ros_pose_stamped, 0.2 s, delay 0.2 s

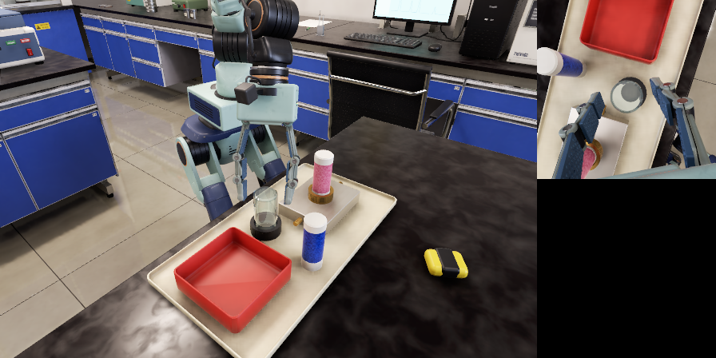R 512 -257 98, 24 -24 -94, -72 -69 -1, 70. Camera 905 -546 445, -67 50 -55, 61 79 -1
pose: {position: {x: 0.5122, y: -0.2573, z: 0.0978}, orientation: {x: 0.906, y: -0.388, z: 0.157, w: 0.063}}
gripper: {position: 0.0698}

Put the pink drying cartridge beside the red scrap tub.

pose: {position: {x: 0.5111, y: -0.2165, z: 0.1638}, orientation: {x: 0.920, y: -0.354, z: 0.160, w: 0.056}}
